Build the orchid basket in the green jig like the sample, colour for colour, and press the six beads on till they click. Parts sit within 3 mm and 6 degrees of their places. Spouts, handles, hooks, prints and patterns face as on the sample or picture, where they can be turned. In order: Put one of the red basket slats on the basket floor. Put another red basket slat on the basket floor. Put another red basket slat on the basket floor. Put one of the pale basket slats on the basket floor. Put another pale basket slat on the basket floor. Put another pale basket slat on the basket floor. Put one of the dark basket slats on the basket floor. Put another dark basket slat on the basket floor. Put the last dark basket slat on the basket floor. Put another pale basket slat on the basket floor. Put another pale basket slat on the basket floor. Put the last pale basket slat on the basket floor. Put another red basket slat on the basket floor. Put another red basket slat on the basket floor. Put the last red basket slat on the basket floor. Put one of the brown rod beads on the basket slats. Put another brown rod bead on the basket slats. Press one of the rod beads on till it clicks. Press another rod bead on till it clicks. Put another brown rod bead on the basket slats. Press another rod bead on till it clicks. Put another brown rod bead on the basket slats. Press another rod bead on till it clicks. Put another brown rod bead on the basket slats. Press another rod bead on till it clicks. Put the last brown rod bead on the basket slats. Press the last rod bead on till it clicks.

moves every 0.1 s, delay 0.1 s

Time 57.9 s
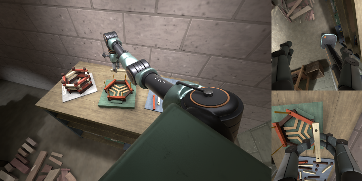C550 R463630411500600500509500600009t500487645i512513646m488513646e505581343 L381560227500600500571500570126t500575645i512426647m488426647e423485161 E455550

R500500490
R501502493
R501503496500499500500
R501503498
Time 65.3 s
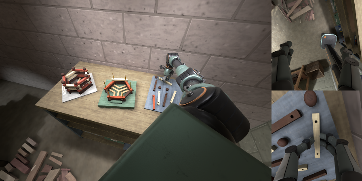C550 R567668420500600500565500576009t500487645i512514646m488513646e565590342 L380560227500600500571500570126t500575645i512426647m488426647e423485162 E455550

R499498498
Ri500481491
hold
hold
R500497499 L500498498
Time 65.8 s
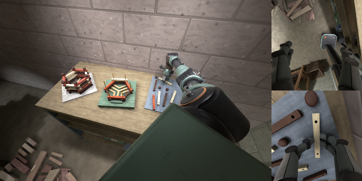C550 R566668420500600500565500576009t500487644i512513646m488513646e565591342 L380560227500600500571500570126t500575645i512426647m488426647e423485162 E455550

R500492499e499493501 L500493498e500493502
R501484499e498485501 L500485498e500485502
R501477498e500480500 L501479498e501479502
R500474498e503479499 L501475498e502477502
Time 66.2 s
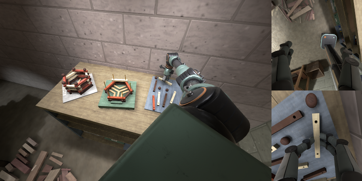C550 R567667420500600500565500576009t500487644i512513646m488513646e566589342 L380560227500600500571500571126t500575645i512426647m488426647e423483162 E455550

R500474498e502479500 L500475498e502478503
R500477498e500480500 L500478498e500479502
R500478498e499480500 L500479499e500479502
R500478499e498479501 L500479499e499479501
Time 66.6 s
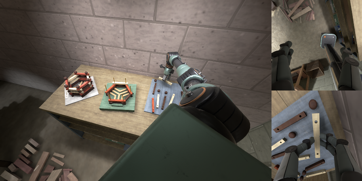C550 R566666420500600500565500576009t500487644i512513646m488513646e566590342 L380558227500600500571500570126t500575645i512426647m488426647e424484162 E455550

R501479499e498480501 L500480498e499480501
R500479498e499480501 L500480498e499480501
R500479498e499480500 L500480498e499479501
R500479498e498480501 L501481498e499480501
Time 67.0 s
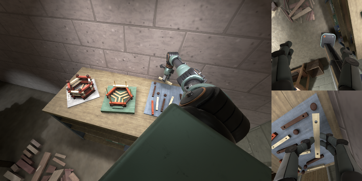C550 R566666420500600500565500576009t500487644i512513646m488513646e566589342 L380558227500600500571500570126t500575645i512426647m488426647e424483162 E455550

R500482498e495480502 L501484498e497481500
R500489499e494485502 L500490498e496486500
R500496499
hold
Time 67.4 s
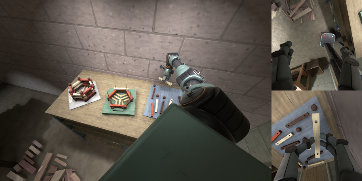C550 R566668420500600500565500576009t500487644i512513646m488513646e565591342 L380560227500600500571500570126t500575645i512426647m488426647e423485162 E455550

hold
hold
hold
R497497496500497500500
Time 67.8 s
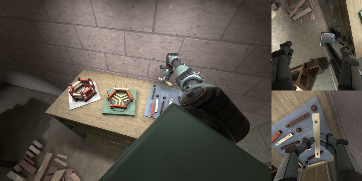C550 R567668420500600500565500576009t500487644i512513646m488513646e565591342 L380560227500600500571500570126t500575645i512426647m488426647e423485161 E455550

R492495493500494500500
R484493489500490500500
R477492485500485500500
R469490479500480500500
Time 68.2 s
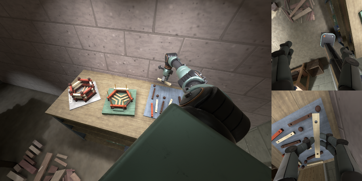C550 R563667417500600500558500582009t500487644i512513646m488513646e569592339 L380560227500600500571500570126t500575645i512426647m488426647e423485162 E455550

R462488475500476501500
R458488472499474501500
R456488472499472501500
R456488472500472501500
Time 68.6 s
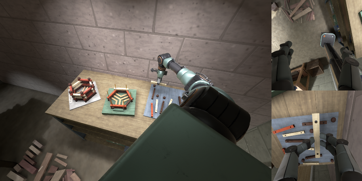C550 R544662406500600500521500598009t500487644i512513646m488513646e576595333 L380560227500600500571500570126t500575645i512426647m488426647e423485162 E455550

R455489472500472501500
R456490473499472500500
R457491473499472500500
R457493473500473501500
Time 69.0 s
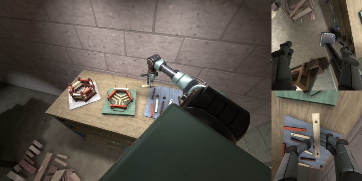C550 R527658396500600500483500599009t500487644i512513646m488513646e573600331 L380560227500600500571500570126t500575645i512426647m488426647e423485162 E455550

R457494473500473501500
R457496473500473500500
R456498473500472500500
R458501474500474500500
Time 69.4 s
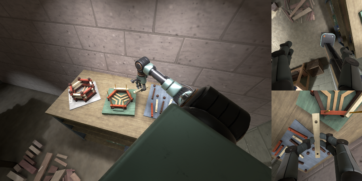C550 R505656383500600500440500580009t500487644i512513646m488513646e557613325 L380560227500600500571500570126t500575645i512426647m488426647e423485162 E455550

R462503476500478500500
R469504480500483500500
R477505485500489500500
R486504490500493500500
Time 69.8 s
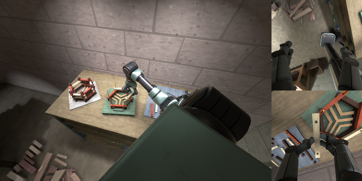C550 R490658374500600500419500558009t500487644i512513646m488513646e544620319 L380560227500600500571500570126t500575645i512426647m488426647e423485162 E455550

R493502495
R498501498500499500500
hold
hold
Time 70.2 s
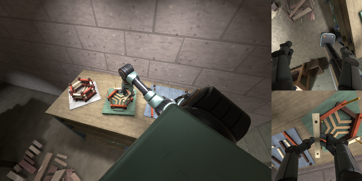C550 R487659372500600500416500554009t500487644i512513646m488513646e541621317 L381560227500600500571500570126t500575645i512426647m488426647e423485162 E455550

hold
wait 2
R502499500t500523488i500480490m500481492
hold
hold
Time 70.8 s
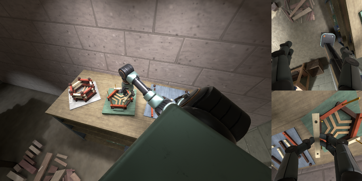C550 R487659372500600500416500554009t500487644i512513646m488513646e541621317 L380560227500600500571500570126t500575645i512426647m488426647e423485162 E455550

hold
R498499502
R496499504
R494500504500501501500
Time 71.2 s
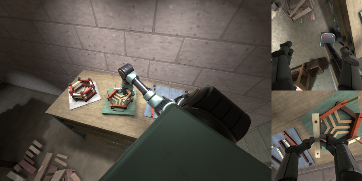C550 R486659373500600500416501554009t500487644i512513646m488513646e539621318 L380560227500600500571500570126t500575645i512426647m488426647e423485162 E455550

R494501504
R497502503
R500503501
R501503500
